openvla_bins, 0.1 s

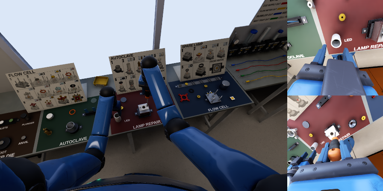R 24 -18 820, 0 58 82, 98 15 -10, 32. L -184 114 892, 0 57 82, 99 9 -6, 56. Base. Camera 910, 0 -57 -82

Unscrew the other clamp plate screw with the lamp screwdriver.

128 128 128 128 154 165 1 128 128 128 128 128 128 152 128 128 128
